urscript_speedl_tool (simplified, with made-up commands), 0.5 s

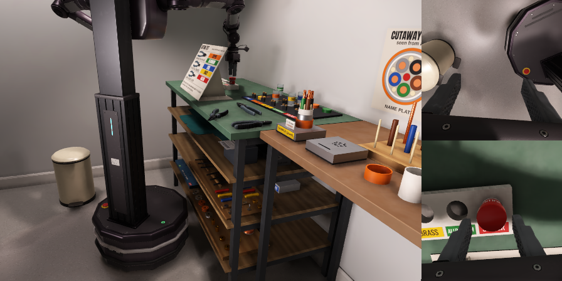R 138 240 1827, 2 100 1, 33 1 -94, 50. L -541 308 1719, 0 100 0, 60 0 -80, 75. Base. Camera 1187, 1 35 94, 100 -2 0

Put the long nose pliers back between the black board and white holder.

right: speedl(in_tool([0.002, -0.001, -0.042, 0.00, 0.00, 0.00]), a=5)
right: rq_move(139)
left: speedl(in_tool([0.000, 0.000, 0.000, 0.00, 0.00, 0.00]), a=5)
left: rq_move(81)
set_base([0.000, 0.000, 0.000])
